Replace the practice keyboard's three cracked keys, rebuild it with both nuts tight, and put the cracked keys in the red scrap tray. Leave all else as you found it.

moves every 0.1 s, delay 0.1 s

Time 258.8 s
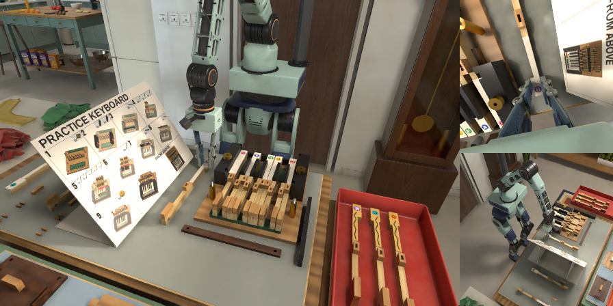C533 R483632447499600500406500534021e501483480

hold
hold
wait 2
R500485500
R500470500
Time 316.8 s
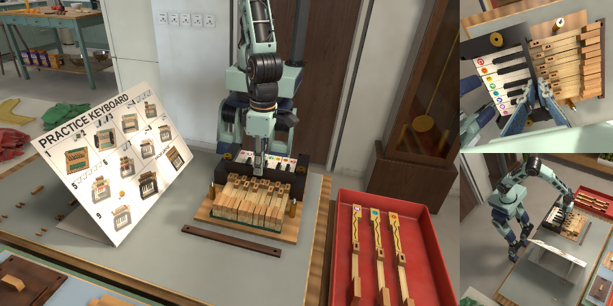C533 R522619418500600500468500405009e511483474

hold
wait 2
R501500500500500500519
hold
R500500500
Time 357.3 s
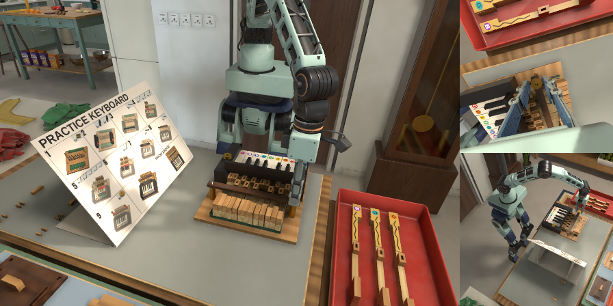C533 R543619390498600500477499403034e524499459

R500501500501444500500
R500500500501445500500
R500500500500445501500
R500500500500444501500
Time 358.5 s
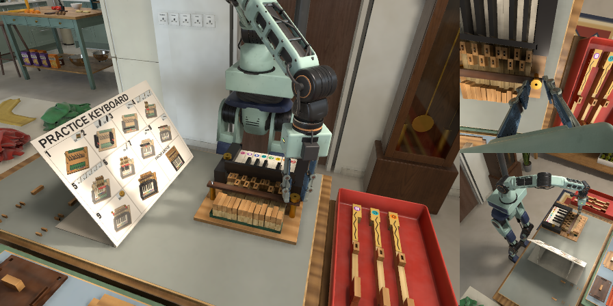C533 R543619390498600500600502507034e508506458

hold
R500500499500500500500
hold
hold
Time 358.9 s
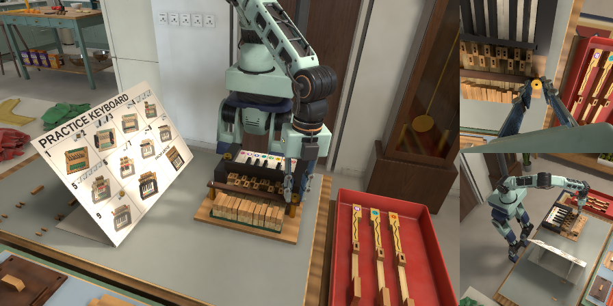C533 R542619390498600500600502507024e508506458

hold
R501499499500504500500
R501499499500523500500
R501499499499543500500
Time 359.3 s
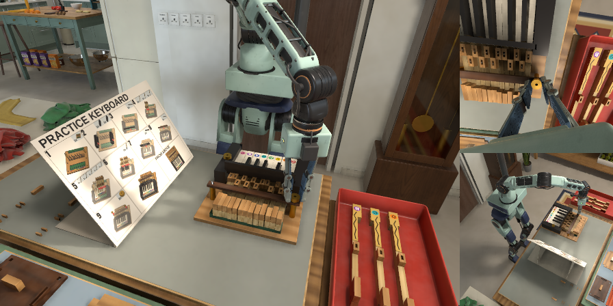C533 R542619390498600500600502493024e509506457

R501499499499552499500
R500499499499554499500
R500499499499555500500
R500499500499554500500
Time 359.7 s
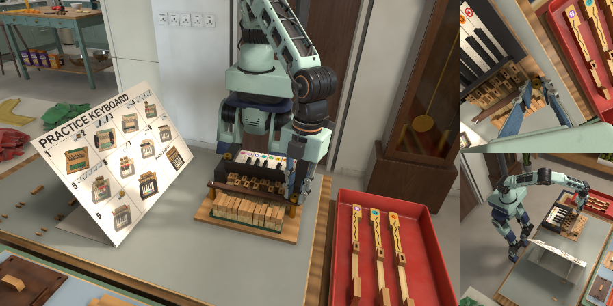C533 R543619390498600500572502431024e514503458

R500499500499554500500
R500499500499554500500
R500499500499554500500
R500499500499553500500
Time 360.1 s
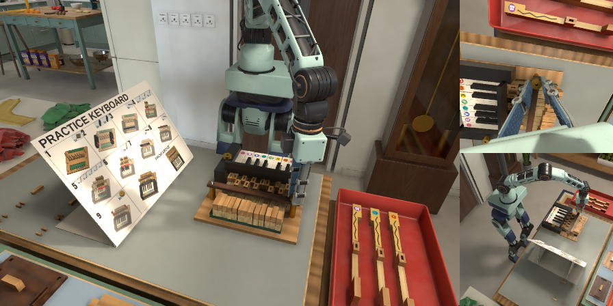C533 R543619389498600500489500401024e522500459

R500499500499554500500
R500499500499553500500
R500499501499554500500
R500499501500554500500
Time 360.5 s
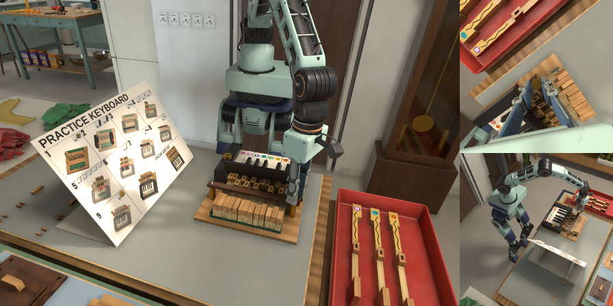C533 R543619389498600500427499432023e528498459

R500499501500554500500
R501499501499554500500
R501499501499554500500
R501499501499550500500
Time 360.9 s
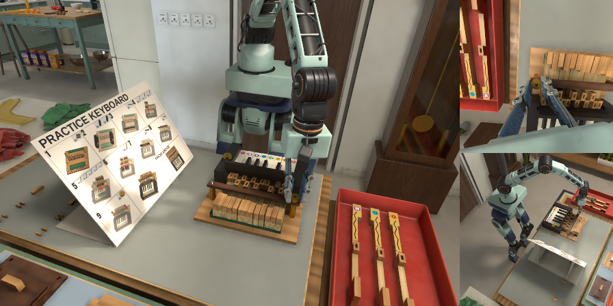C533 R542619389498600500400498507023e535498460

R501499501500531500500
R501499501500512500500
hold
hold
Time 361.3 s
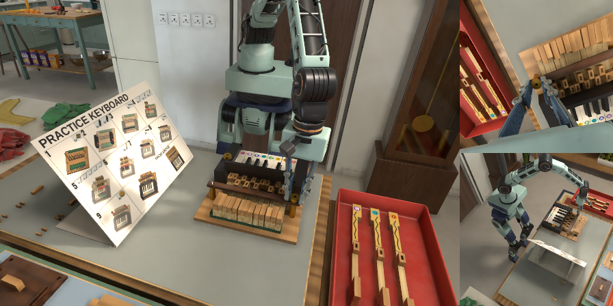C533 R542619389498600500410498543023e540498461

R501499500500501500514
R501499500500501500513
hold
hold
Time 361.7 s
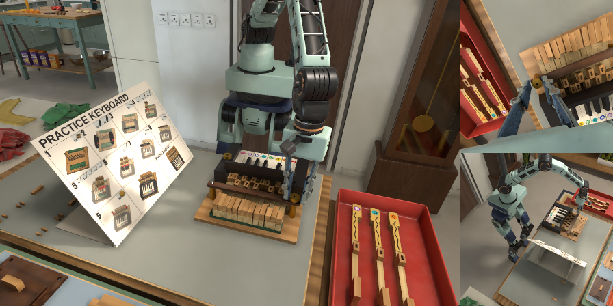C533 R543618389498600500410498544036e540498461

hold
hold
hold
R499488501500497500500
R496477504500492500500
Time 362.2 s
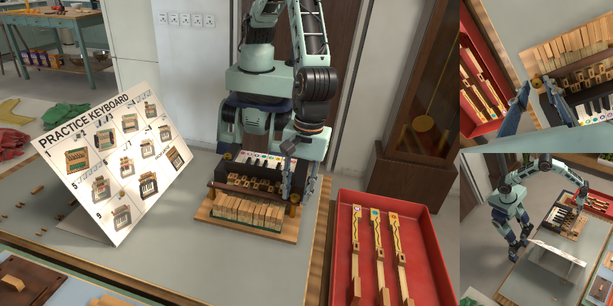C533 R543618389498600500410498544036e540498461

R486479516500476500500
R476489528500460500504
R472496531500453499500
R474499530500451500500
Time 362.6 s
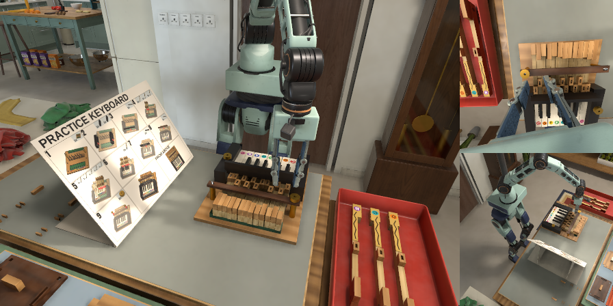C533 R534611399499600498400499493040e530486469

R475500529500450500500
R477500527501451500500
R477500526501451501500
R478500525501451501500
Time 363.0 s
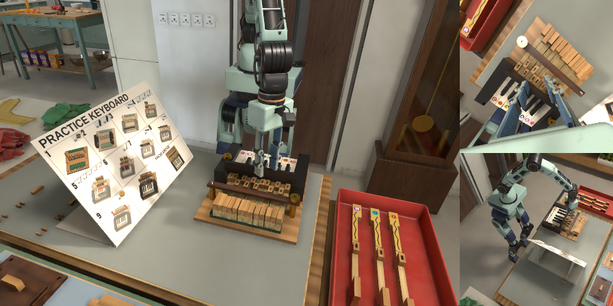C533 R525611410500600498426499433040e520481474

R478499526501451501500
R477500527500450500500
R476500527500451500500
R475500527501451501500
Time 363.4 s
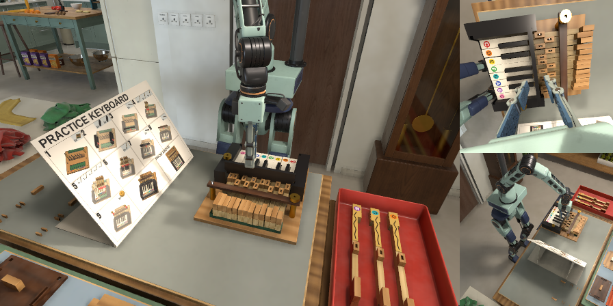C533 R513611423501600499500499400040e505477484

R474500529501451501500
R474500530500453501500
R476503528500459501500
R481506522500469501500
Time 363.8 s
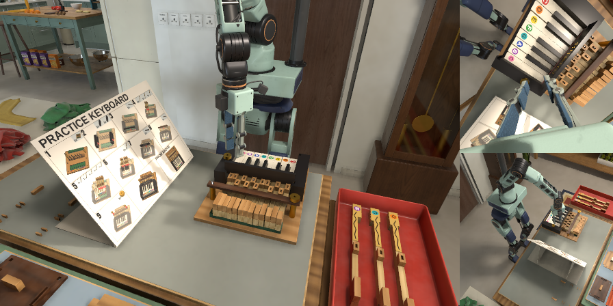C533 R502611436500600499565499424040e494475493

R489505512501483500500
R497502504501494500500
hold
hold
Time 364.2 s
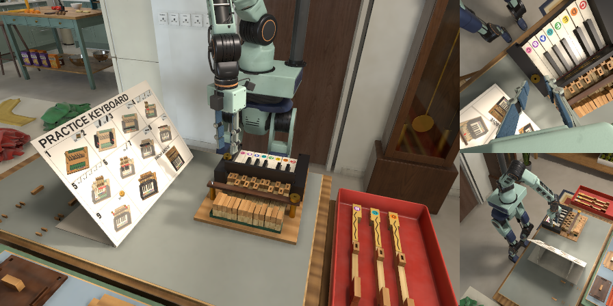C533 R500613439500600500576500435040e491475495

R500508502500501500500
R500516504
R501519503
R500515501
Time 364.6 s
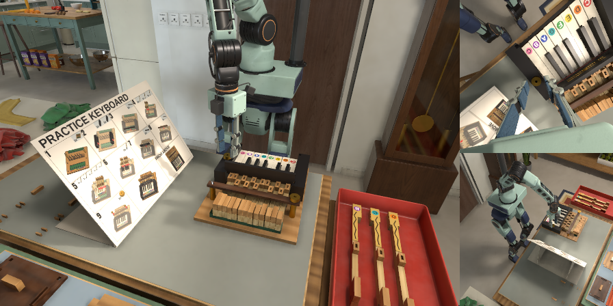C533 R500618440500600500575500434040e491478492

R500509501
R500503500
hold
R500500500500500500471
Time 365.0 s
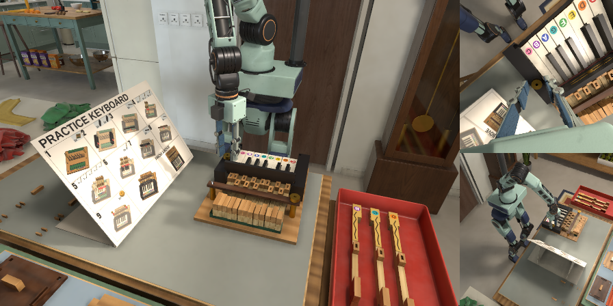C533 R500621440500600500575500434040e490479490

hold
hold
hold
hold
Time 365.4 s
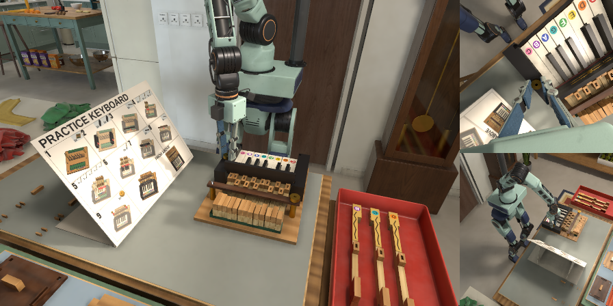C533 R500621440500600500575500434023e490479490

hold
hold
hold
R500487500
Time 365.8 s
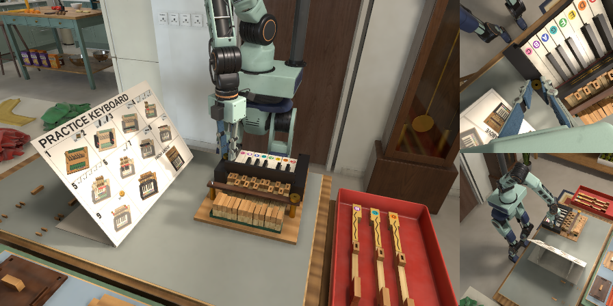C533 R500621440500600500575500434023e490479490

R499476497
R494475483
R489482467
R486491456
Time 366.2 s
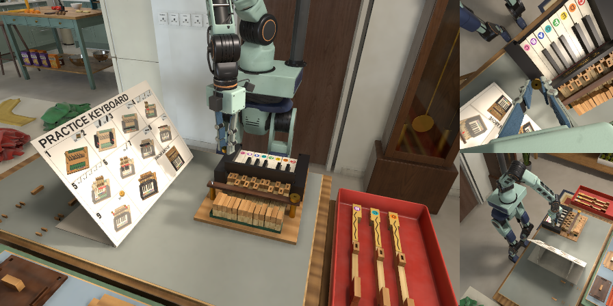C533 R497611433500600500575500434023e490478493

R485497453
R485500452
R485503453
R489512467
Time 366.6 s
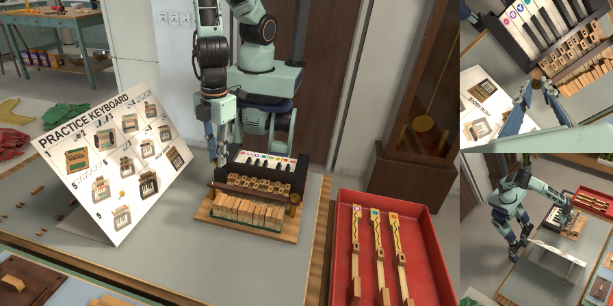C533 R491611413501600501575500434023e485489482

R494518482
R498513493
hold
hold
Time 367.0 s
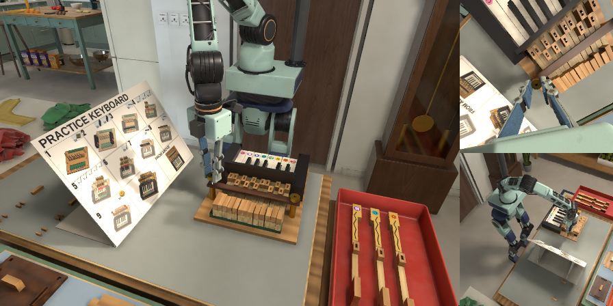C533 R489616408500600500575500434023e484494478

hold
R500501500
hold
R500502500
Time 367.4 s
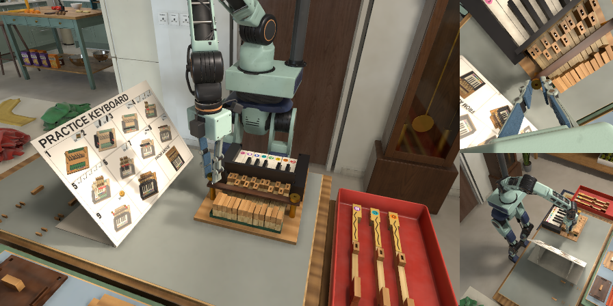C533 R489616408500600500575500434023e484493478

R500504500
R501505500
R501504500
R500504500
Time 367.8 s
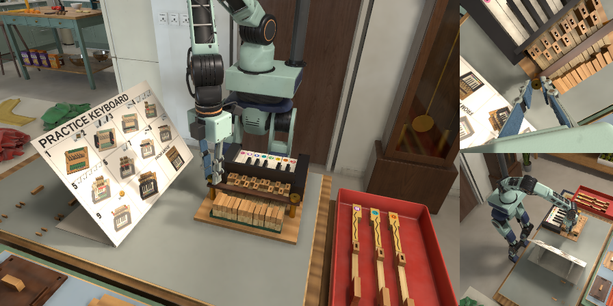C533 R490618408500600500575500434023e484494477

R500505500
R500505500
R500500500
hold
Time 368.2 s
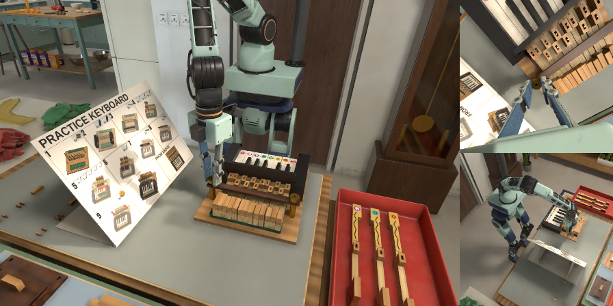C533 R490619408500600500575500434023e484495477

hold
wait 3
R500500500500502500500
R500500501500518500500
R500500501500536500500
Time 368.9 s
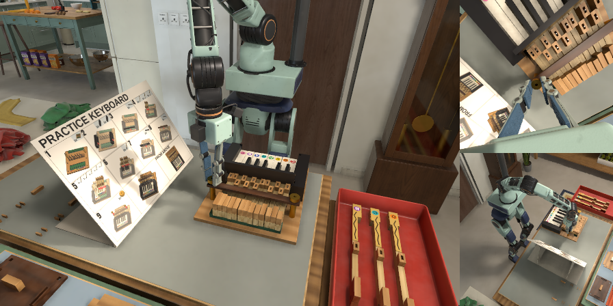C533 R490619408500600500572500431023e485494476

R500500501500545500500
R500500501500547499500
R500500501501547499500
R500501501501548499500
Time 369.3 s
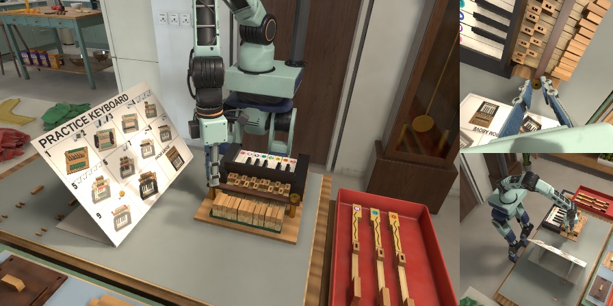C533 R490619408500600500514500401023e492492474

R500501501501548500500
R500501501501547500500
R500501502501547499500
R500501502501547499500
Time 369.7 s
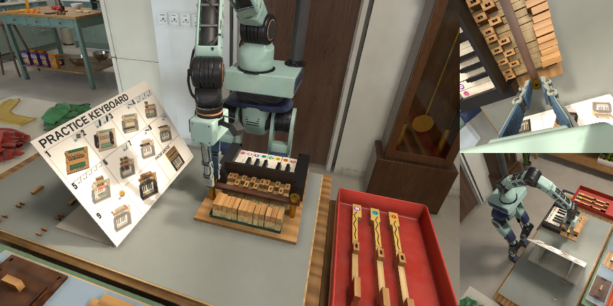C533 R490619407500600499453499412023e497490473

R500501502501547499500
R500501502501547499500
R500501502501547499500
R500501502501547499500
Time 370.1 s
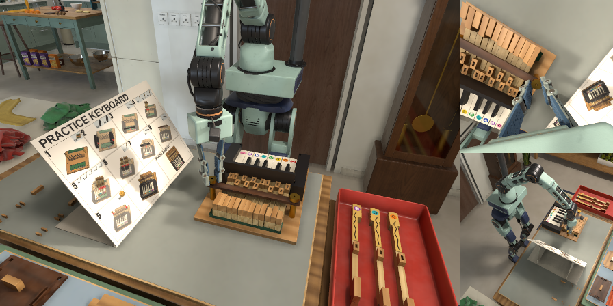C533 R490619407500600499404500473023e505489470

R500501502500547499500
R500501502500547499500
R500501502500547499500
R500501502500547499500
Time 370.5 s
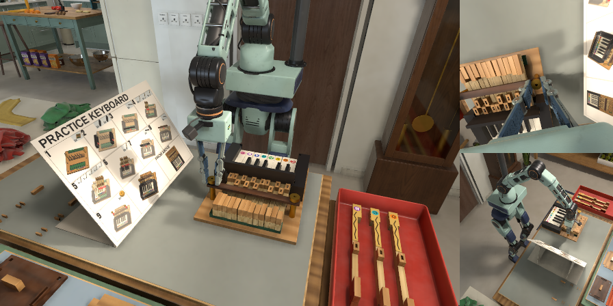C533 R489619407499600498409500542023e512489469

R500501502501547499500
R500502502501547499500
R500502502500546499500
R500502502500547500500
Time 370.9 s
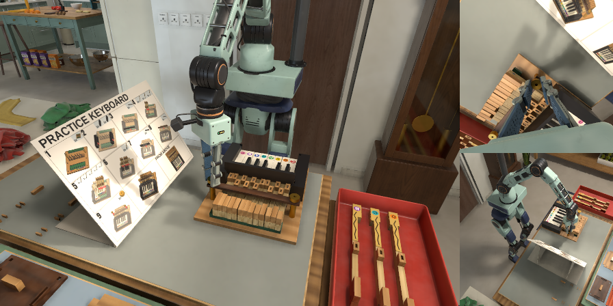C533 R489618407499600499459501591023e520490466

R500502502500547499500
R500502502500547499500
R500502502500548500500
R500502501499547500500
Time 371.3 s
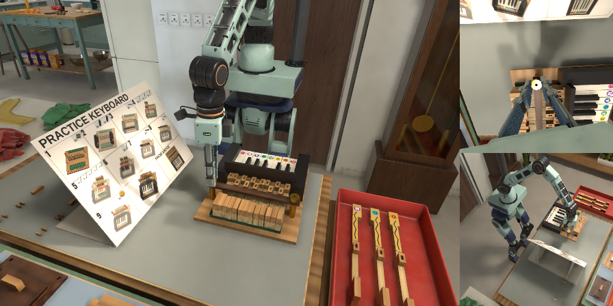C533 R489618407499600499520501598023e525491465

R499502501499547499500
R499502501499547499500
R499502501500547500500
R499502502500547500500
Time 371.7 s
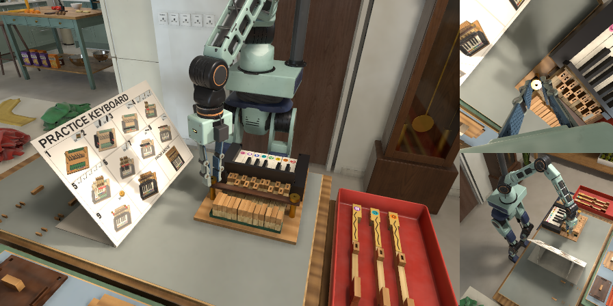C533 R490618407499600498585502553023e533494462

R499502502499542499500
R499502501500525499500
hold
hold
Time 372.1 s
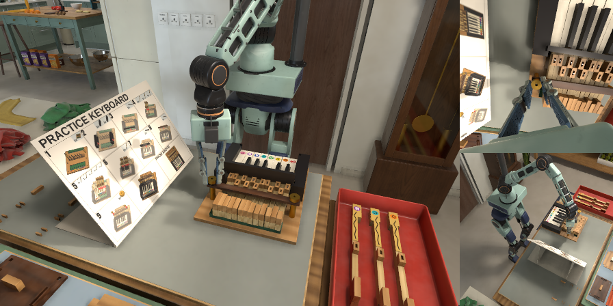C533 R490618407499600498600501507023e537496462

R500500500500500500500
hold
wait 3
R500500500500500500515
R500500500500500500511
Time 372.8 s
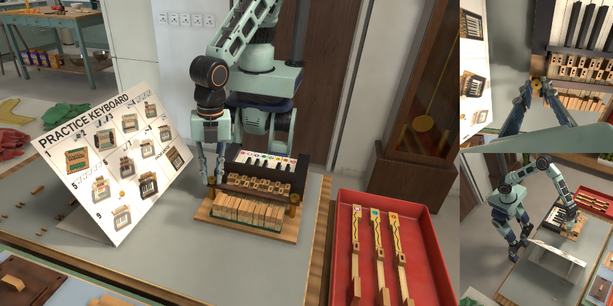C533 R490618407499600498600501506025e537496462

hold
hold
R500500500500489501500
R499501501501467501500
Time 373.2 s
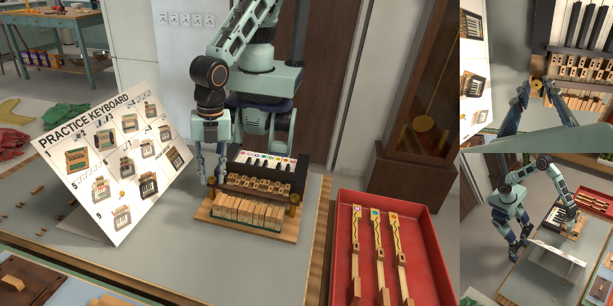C533 R490618407499600498599502512034e536495462

R499501501501450501500
R499500500501444501500
R501500500500444501500
R501500500500445501500
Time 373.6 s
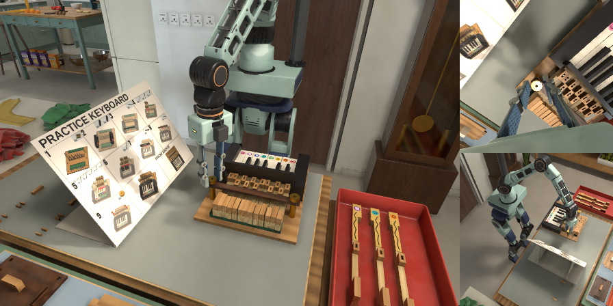C533 R489619408499600498561502579034e529492464

R500500500501444501500
R500500500501444501500
R500499500500445501500
R500499500500444501500
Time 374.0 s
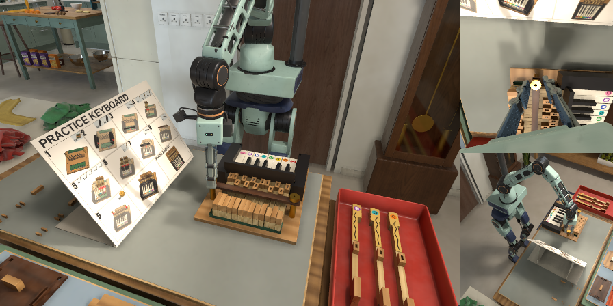C533 R489619408499600498491502600034e523490466

R500500500501444501500
R500500500501445501500
R500500500501444501500
R500500500500444501500
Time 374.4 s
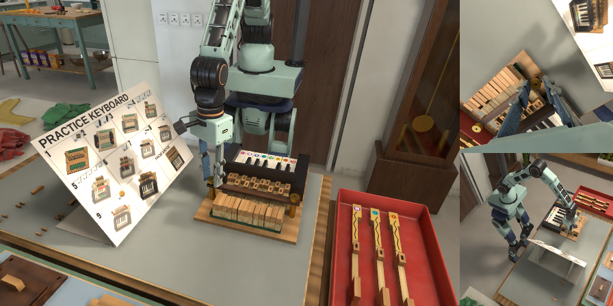C533 R489619408499600499414499550034e512488469

R500500500500444501500
R500500500501444501500
R500500500501445501500
R500500500500444501500
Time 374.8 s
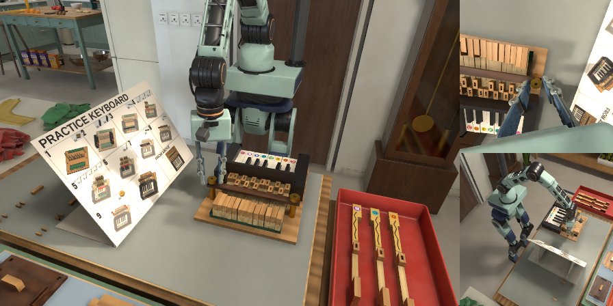C533 R489619408499600499405498469034e504489471

R500500500500444501500
R500500500500445502500
R500500500500445502500
R500500500500444501500
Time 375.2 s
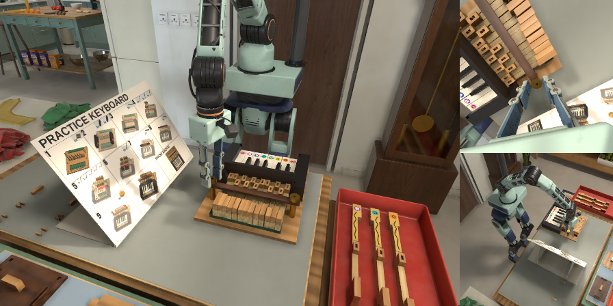C533 R489619408498600498460498408034e496490474

R500500500501444501500
R500500500501444502500
R500500500500445502500
R500501501500444501500
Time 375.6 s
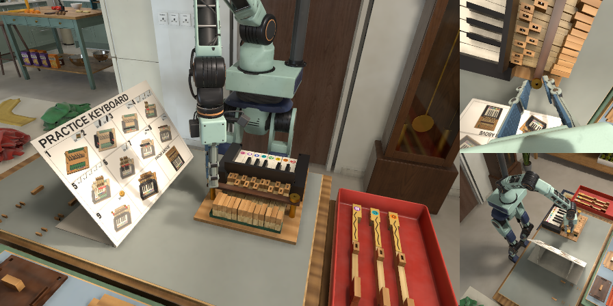C533 R489619408498600498543499409034e488492476

R500500500500455501500
R500500500500477500500
hold
R500500500500500500500
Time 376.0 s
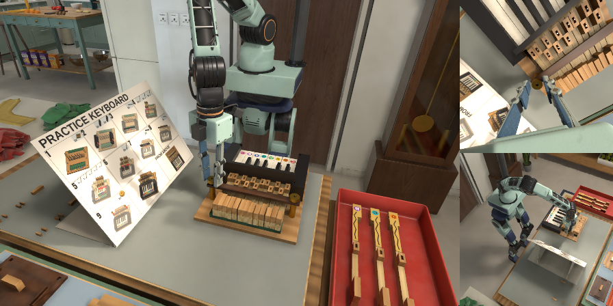C533 R489619408499600498576500435034e484494478

hold
R500500500500501500477
R500499499
R500498499500511500500
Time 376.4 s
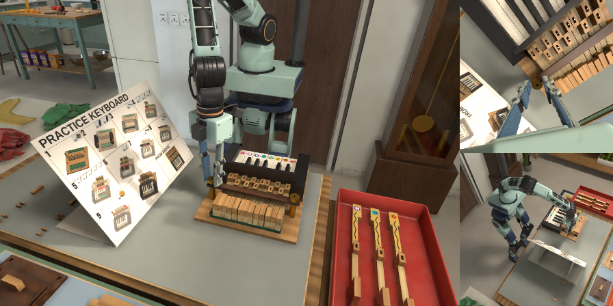C533 R489619408499600498575500434027e484494478

R500499500500532499500
R500499500500549499500
R500499500500555499500
R500499500499557499500
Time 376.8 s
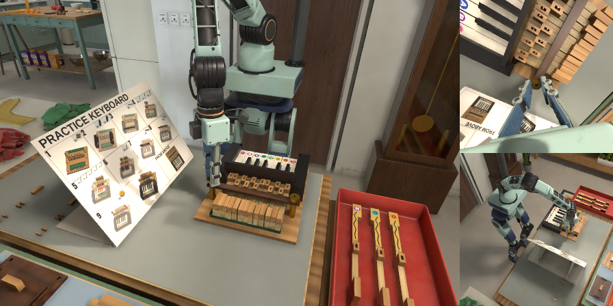C533 R490619408499600499522499402023e490492475

R500499501499556498500
R499498501499556498500
R500498501499556498500
R500498501500557499500
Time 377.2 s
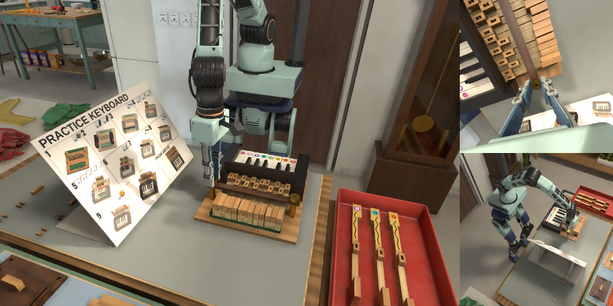C533 R490619407499600498441498419023e498489473

R500498501500556499500
R500498502500556499500
R500498502500556498500
R500498502500555498500
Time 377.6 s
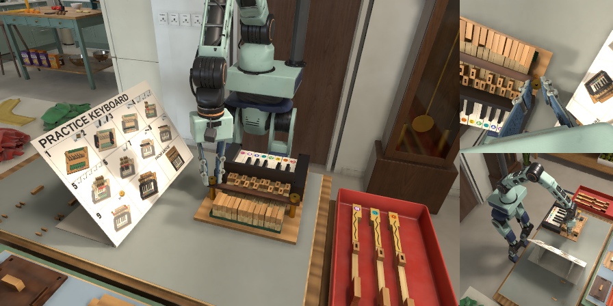C533 R490619407498600498402498480023e505488471

R500498502500556498500
R500498502500557498500
R500498502499555498500
R500498502499556498500
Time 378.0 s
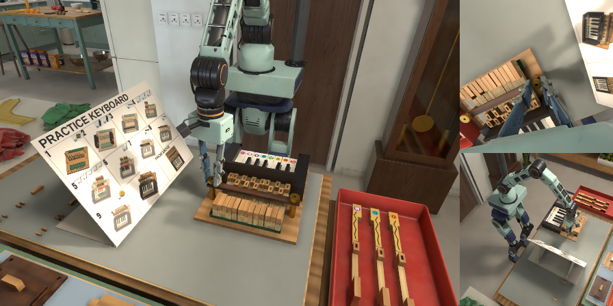C533 R489619407498600498427500568023e514489468

R501498502499556498500
R501498502499557498500
R501498502499556498500
R501498501499556499500
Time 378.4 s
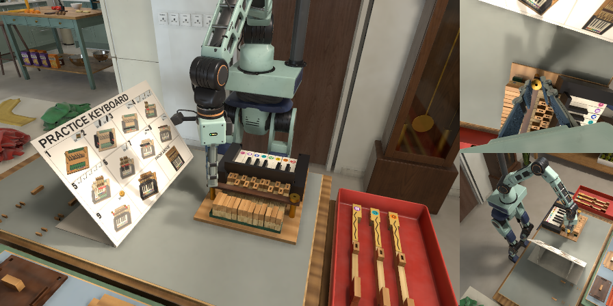C533 R489619407499600499492501600023e520490466

R501498501499556499500
R500497501499557499500
R500497501499556499500
R500497501499556499500
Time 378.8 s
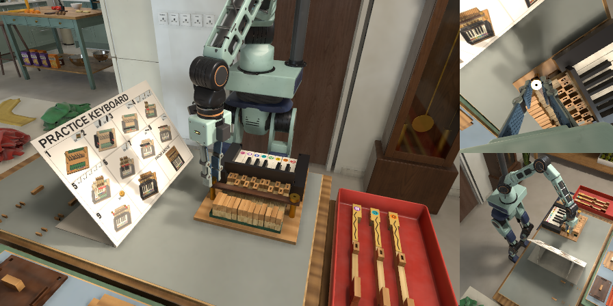C533 R490619407499600499577502564023e531493463

R500497501499556499500
R500497501499545499515
R500497501500524500511
hold
